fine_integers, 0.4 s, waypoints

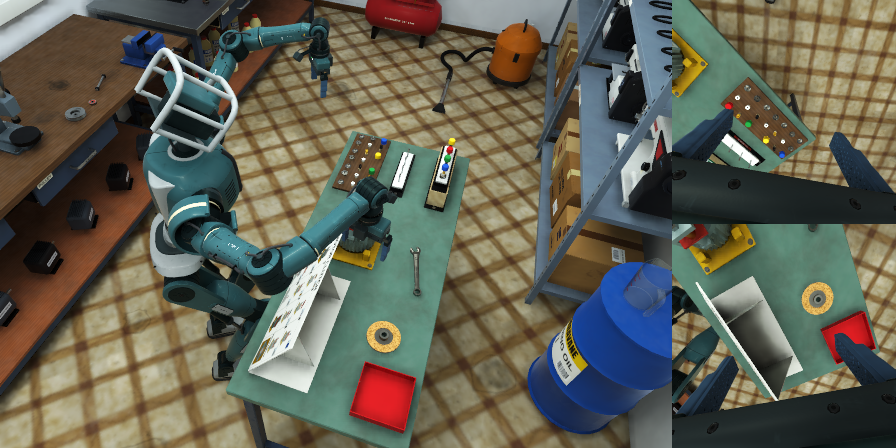R 466 -348 1141, 1 1 -100, 70 -71 0, 110. L 490 380 1170, -1 0 -100, -8 100 0, 110. Base. Camera 171 -1094 2150, 18 63 -76, 97 -23 4
46565,-34845,114102,-29035,-11888,-113,11000,48984,37978,117034,1229,-31332,-24,11000,0,0,0

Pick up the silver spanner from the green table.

46567,-34681,114124,-29045,-11906,-94,11000,48996,38167,116951,1244,-31325,4,11000,1323,1176,1737
